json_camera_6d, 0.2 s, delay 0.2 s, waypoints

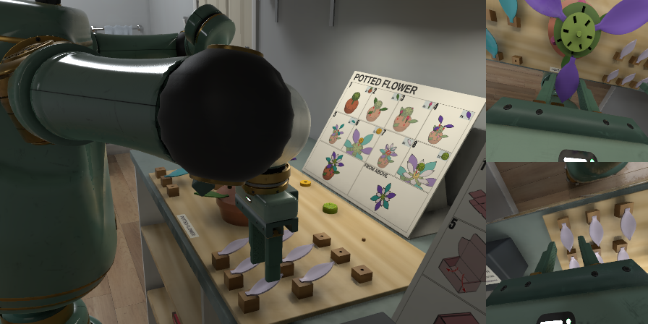R 32 148 669, 2 95 33, -37 -30 88, 42. L -64 -40 898, -2 95 31, 37 30 -88, 41. Base. Camera 434, -1 -95 -32
{"right": {"position": [0.032, 0.148, 0.669], "rotation": [-0.927, 0.137, -0.350, -0.375, -0.295, 0.879], "gripper": 0.042}, "left": {"position": [-0.064, -0.040, 0.898], "rotation": [0.928, -0.096, 0.359, 0.371, 0.297, -0.880], "gripper": 0.041}, "base": [0.000, 0.000, 0.000]}

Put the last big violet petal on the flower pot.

{"right": {"position": [0.032, 0.148, 0.669], "rotation": [-0.925, 0.137, -0.354, -0.379, -0.294, 0.878], "gripper": 0.042}, "left": {"position": [-0.059, -0.036, 0.903], "rotation": [0.926, -0.096, 0.366, 0.378, 0.299, -0.876], "gripper": 0.033}, "base": [0.000, 0.000, 0.000]}
